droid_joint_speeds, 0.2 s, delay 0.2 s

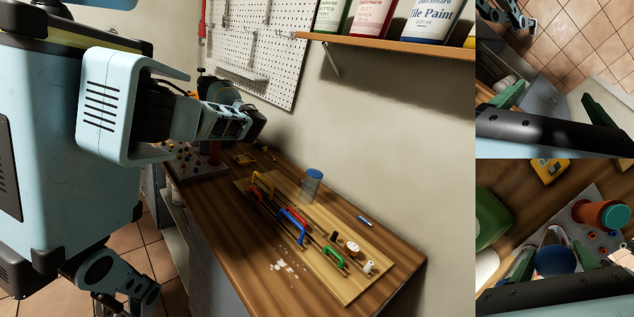R joints 83 21 -71 87 -108 101 120, 497 -93 129, 0 0 -100, -86 -52 0, 70. L joints -12 69 41 134 87 -114 32, 253 447 199, 0 -1 -100, 0 100 -1, 110. Torso joints 501. Base. Camera -287 -562 538, 81 31 -50, 42 -90 12

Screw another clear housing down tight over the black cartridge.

[0.12, 0.03, -0.17, 0.01, 0.12, -0.11, -2.05, 0.36, 0.00, 0.00, 0.00, 0.00, 0.00, 0.00, 0.00, 0.00, 0.000, 0.000, 0.000, 0.00]
